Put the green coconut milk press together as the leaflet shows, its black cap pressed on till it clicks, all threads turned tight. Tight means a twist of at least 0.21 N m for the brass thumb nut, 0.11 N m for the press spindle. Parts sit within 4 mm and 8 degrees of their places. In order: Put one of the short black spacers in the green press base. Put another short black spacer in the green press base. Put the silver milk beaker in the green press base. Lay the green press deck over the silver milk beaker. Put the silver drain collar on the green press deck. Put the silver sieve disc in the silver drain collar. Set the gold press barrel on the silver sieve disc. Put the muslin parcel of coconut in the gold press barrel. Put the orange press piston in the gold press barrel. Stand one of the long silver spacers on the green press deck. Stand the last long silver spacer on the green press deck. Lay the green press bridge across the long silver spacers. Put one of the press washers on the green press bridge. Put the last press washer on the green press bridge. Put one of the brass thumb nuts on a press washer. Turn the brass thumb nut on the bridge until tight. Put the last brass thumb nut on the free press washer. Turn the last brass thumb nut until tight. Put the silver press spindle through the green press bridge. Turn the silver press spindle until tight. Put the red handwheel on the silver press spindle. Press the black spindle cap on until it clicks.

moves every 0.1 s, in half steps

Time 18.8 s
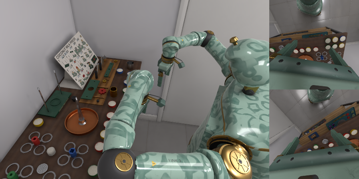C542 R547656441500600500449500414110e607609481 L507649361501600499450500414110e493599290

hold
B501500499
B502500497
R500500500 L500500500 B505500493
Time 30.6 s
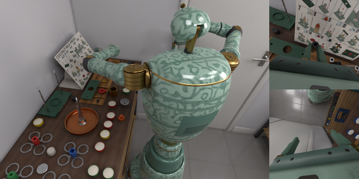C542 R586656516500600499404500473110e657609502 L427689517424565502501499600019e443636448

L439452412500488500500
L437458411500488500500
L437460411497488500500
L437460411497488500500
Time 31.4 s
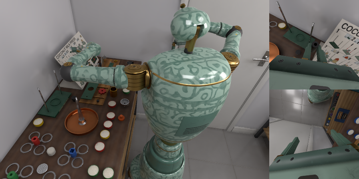C542 R586656516500600499404500473110e657609502 L401671480425566490486499599019e427626413

L439460412500488500500
L439462412499490502500
L439462412499490502500
L440460414500488500500
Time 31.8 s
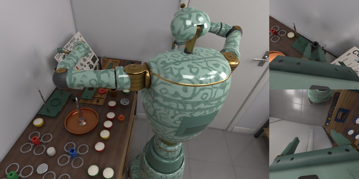C542 R586656516500600499404500473110e657609502 L386662459426566483477499597019e426622396

L442462418500488500500
L448466427500490500500
L462474445
L475482463500496500500
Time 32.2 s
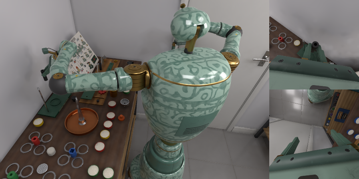C542 R586656516500600499404500473110e657609502 L375655444428566479471499596019e427620385

L489490481
L496496495
hold
hold
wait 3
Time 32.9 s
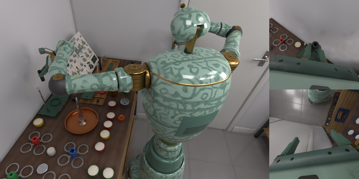C542 R586656516500600499404500473110e657609502 L374654442428566478469499595019e428620383

hold
L499500492
L495500481499500502500
L489500469
L488500460497500500500
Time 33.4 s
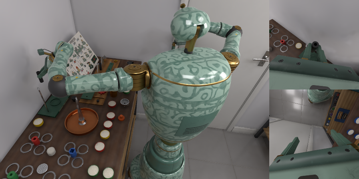C542 R586656516500600499404500473110e657609502 L373654439428565477469499595019e429619380

L487500457
L488502463
L491506475
L495510486e502506491
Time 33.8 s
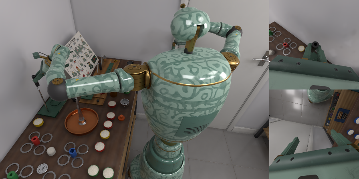C542 R586656516500600499404500473110e657609502 L370654431428565477469500595019e430618375

L499512494
L501512498
L500512500
L500512500
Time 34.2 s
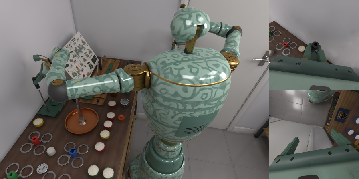C542 R586656516500600499404500473110e657609502 L370657430428565477469500595019e431619374

L500510500
L501506498
hold
hold
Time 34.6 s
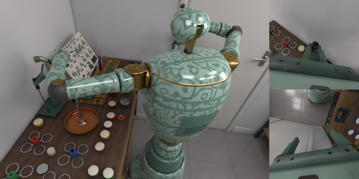C542 R586656516500600499404500473110e657609502 L370659430428565477469500595019e431619374

hold
L503510500
L503520500
L503520500
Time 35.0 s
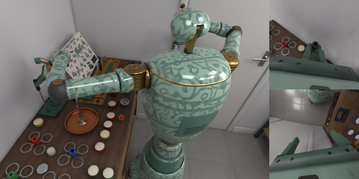C542 R586656516500600499404500473110e657609502 L370661430427565477469500595019e430619374

L503514500
L503508500
hold
hold
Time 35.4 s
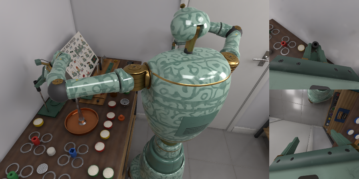C542 R586656516500600499404500473110e657609502 L370663430427565477469500595019e430619374

L503512500
L503526500
L503548500
L503566500
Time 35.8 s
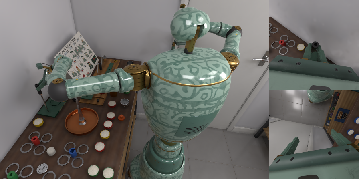C542 R586656516500600499404500473110e657609502 L369671430427565477469500595019e430619375

L503582500
L504590501
L506594499
L506594499
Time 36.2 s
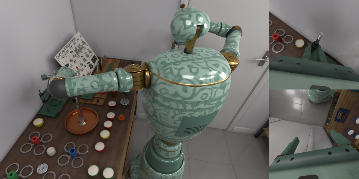C542 R586656516500600499404500473110e657609502 L369690430427565476469500595019e429621380

L506592499
L506586499
L506572499501498496500
L506554499
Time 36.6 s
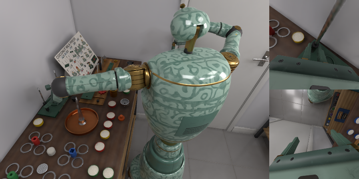C542 R586656516500600499404500473110e657609502 L369706430428565476469500595019e427626388

L506532499500500497500
L506516499
hold
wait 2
L506504499501500498512
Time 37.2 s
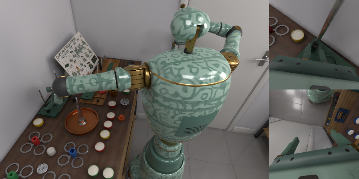C542 R586656516500600499404500473110e657609502 L369709430428565476469500595019e427628390

hold
hold
hold
hold
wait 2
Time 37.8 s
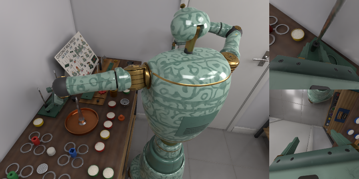C542 R586656516500600499404500473110e657609502 L370710430428565476469500595031e427628390

hold
L500490500
L500474500
L500450500
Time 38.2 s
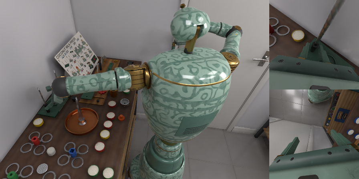C542 R586656516500600499404500473110e657609502 L370706430428565476469500595031e427627389

L500422500
L498402499
L498392499
L498388499
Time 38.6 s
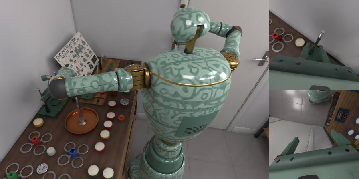C542 R586656516500600499404500473110e657609502 L370685430428566477469500595031e428621381

L500386500e508490466
L504400508499502502500e504498478
L512422524499504502500e501502498
L525452547499508502500
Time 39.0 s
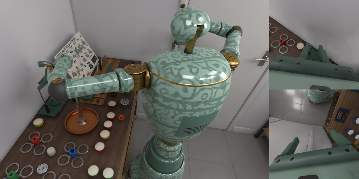C542 R586656516500600500404500473110e657609502 L372666434427565478472500596031e430620376

L538488572499514502500
L546512591500518500500
L551522597500520500500
L553526599500520500500
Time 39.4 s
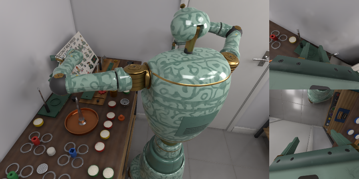C542 R586656516500600499404500473110e657609502 L382669453425565488485501599031e427622386

L553526599500520500500
L553526599500520500500
L554526597500522500500e498510574
L554526597502522501500e503510575
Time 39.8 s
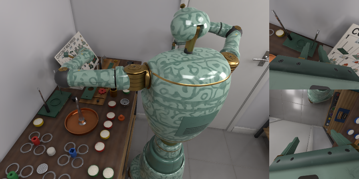C542 R586656516500600500404500473110e657609502 L392674472424565498498501600031e426625402

L553522599502520501500
L555526598501520498503
L554524600501520498500
L553524599500522500500
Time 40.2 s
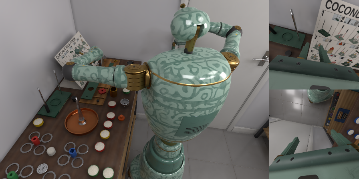C542 R586656516500600500404500473110e657609502 L403679493425565509512500599034e428628419

L554526597500522500500
L554526597502520501500
L555524598502520501500
L555524598500522500500
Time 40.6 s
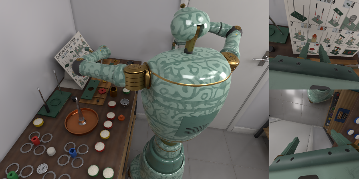C542 R586656516500600500404500473110e657609502 L414685514426565520527501596034e435633436

L554524597501522498500
L553524599503522500500
L554524600502522501500e556510571
L554526594502520501500
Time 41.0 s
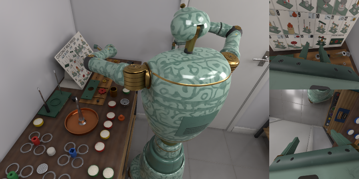C542 R586656516500600500404500473110e657609502 L427692538431565533543501590034e446637451

L552526590502520501500
L541524575500516500500
L528516552500512500500
L515510529503508500500
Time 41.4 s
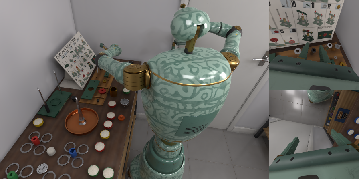C542 R586656516500600499404500473110e657609502 L435696551434565539551501586034e459640462

hold
hold
L498498499500500500500
hold
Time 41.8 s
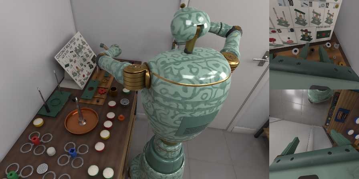C542 R586656516500600499404500473110e657609502 L436697553435564540553500585034e460640462

hold
L500500497
L500502497
L498508499
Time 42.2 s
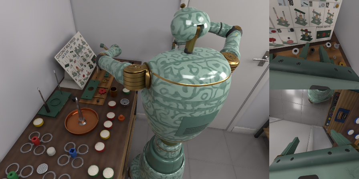C542 R586656516500600499404500473110e657609502 L436697553435564540553500585034e460640462

L500518500
L501530498
L500538497
L501542498
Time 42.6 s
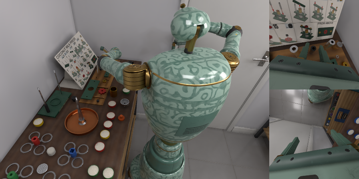C542 R586656516500600499404500473110e657609502 L435703553435564540553500585034e462643463

L501540498
L501532498
L501520498
L498510499
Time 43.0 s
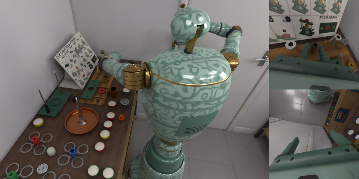C542 R586656516500600499404500473110e657609502 L435710553435564540553500585034e465647464

L500504500
hold
hold
L500498497500500500466
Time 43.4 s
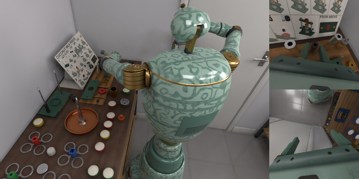C542 R586656516500600499404500473110e657609502 L436711553435564540553500585034e466647464

hold
hold
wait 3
L500482500
L500462500
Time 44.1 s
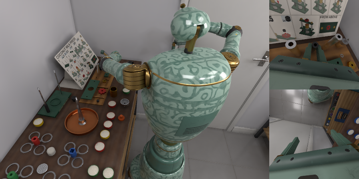C542 R586656516500600499404500473110e657609502 L435709553435564540553500585018e465647464

L496436495
L491416485500498500500e452454483
L482402474500496500500
L475400463498492499500
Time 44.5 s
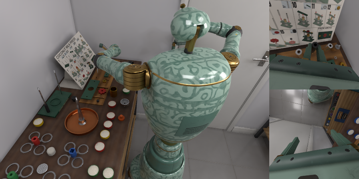C542 R586656516500600499404500473110e657609502 L434696551435564540552500585018e455638460

L467406452498490499500
L458418440500488500500
L451436427500486500500
L444448416500482500500
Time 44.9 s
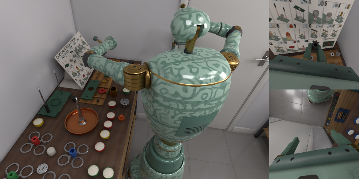C542 R586656516500600499404500473110e657609502 L426676538432565535545500589018e444630450

L440456411500482500500
L437460408500482500500
L436462406498482499500e460476431
L436462406497480500500e465474430
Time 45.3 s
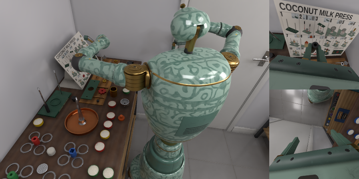C542 R586656516500600499404500473110e657609502 L414668521428564527535499594018e434626435

L438464407499480502500
L438464407500482500500
L436464406500482500500
L436466406500480500500
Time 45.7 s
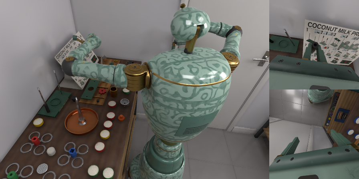C542 R586656516500600499404500473110e657609502 L400659499425564516521500598018e428622419

L440470411500482500500
L447476418498484499500
L459482438497488500500
L473488459499490502500
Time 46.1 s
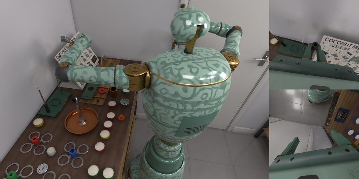C542 R586656516500600499404500473110e657609502 L389654483424565507510500600018e426621407

L486492479
hold
hold
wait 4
L495500494
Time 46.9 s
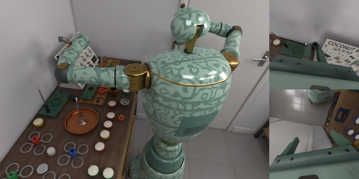C542 R586656516500600499404500473110e657609502 L387653480423564505507500600018e426621405

L487500487
L476500479
L468502473
L466502472
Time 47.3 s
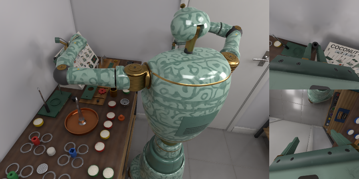C542 R586656516500600499404500473110e657609502 L383654477424564505507500600018e426621401

L471504475498500499500
L481506483
L490510490
L498512496
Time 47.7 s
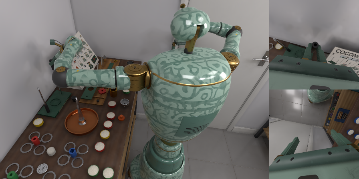C542 R586656516500600499404500473110e657609502 L377655473424565505507501600018e426621398

L501512498
L500512500
L500514500
L501510498
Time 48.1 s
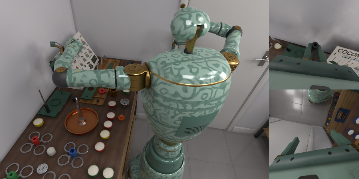C542 R586656516500600499404500473110e657609502 L377658473424565505507501600018e426622398

L501506498
hold
hold
hold
L500508500
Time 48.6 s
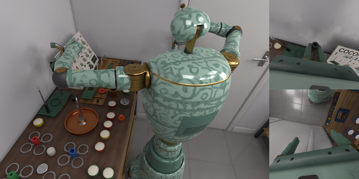C542 R586656516500600499404500473110e657609502 L377659473424565505507501600018e426622398

L500518500
L501520498
L501516498
hold
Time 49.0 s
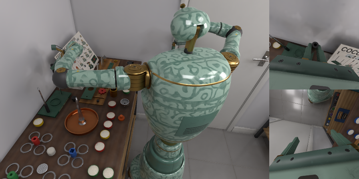C542 R586656516500600499404500473110e657609502 L377663472424565505507501600018e426622398

hold
hold
L500510500
L500526500
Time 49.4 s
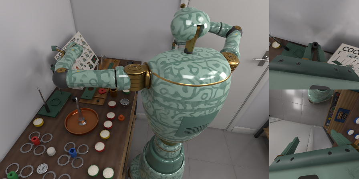C542 R586656516500600499404500473110e657609502 L377664473424565505507501600018e426623398

L501548498
L503566500
L502580501
L500590500
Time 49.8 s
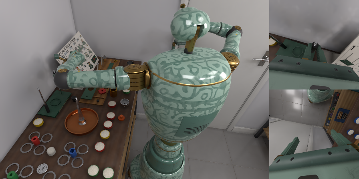C542 R586656516500600499404500473110e657609502 L377680473424565505507501600018e426625400

L501592498e501516521
L503592500e502516527
L503588500
L503584500
